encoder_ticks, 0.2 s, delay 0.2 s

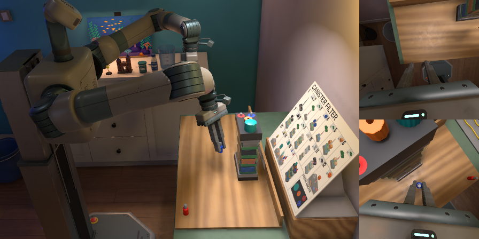R joints 108 9 -120 101 -90 73 134, 607 -37 926, 22 -22 -95, -70 -72 0, 18. L joints 105 55 -92 120 102 -94 -112, 506 282 1049, 0 0 -100, 3 -100 0, 37. Torso joints 694. Base. Camera 513 -1119 1720, -5 85 -52, 100 2 -5
3280,2149,687,3200,1021,2880,3571,18,3238,2676,1003,3419,3210,975,768,37,694,0,0,2048

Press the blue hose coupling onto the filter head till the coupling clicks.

3341,2066,773,3113,1127,2959,3520,8,3239,2675,1003,3419,3211,974,769,37,694,0,0,2048
